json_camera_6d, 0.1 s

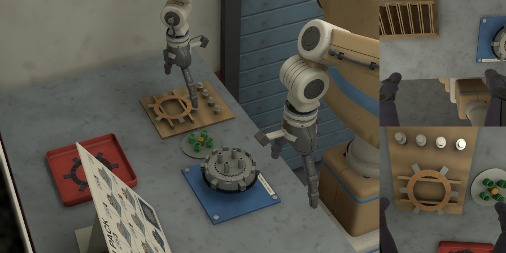R -24 -103 1721, 4 77 64, 43 56 -71, 126, tips 0 -87 138, 0 87 138. L 205 98 1244, 3 77 64, -39 -58 71, 126, tips 0 75 146, 0 -74 147. Base. Camera 1128, -3 -77 -64
{"right": {"position": [-0.024, -0.103, 1.721], "rotation": [0.901, -0.305, 0.309, 0.432, 0.562, -0.706], "gripper": 0.126, "thumb": [0.000, -0.087, 0.138], "index": [0.000, 0.087, 0.138]}, "left": {"position": [0.205, 0.098, 1.244], "rotation": [-0.921, 0.270, -0.280, -0.388, -0.582, 0.715], "gripper": 0.126, "thumb": [0.000, 0.075, 0.146], "index": [0.000, -0.074, 0.147]}, "base": [0.000, 0.000, 0.000]}

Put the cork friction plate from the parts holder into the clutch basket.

{"right": {"position": [-0.046, -0.096, 1.751], "rotation": [0.916, -0.280, 0.288, 0.400, 0.574, -0.715], "gripper": 0.126, "thumb": [0.000, -0.087, 0.138], "index": [0.000, 0.087, 0.138]}, "left": {"position": [0.205, 0.098, 1.244], "rotation": [-0.921, 0.270, -0.280, -0.388, -0.581, 0.715], "gripper": 0.126, "thumb": [0.000, 0.075, 0.146], "index": [0.000, -0.074, 0.147]}, "base": [0.000, 0.000, 0.000]}
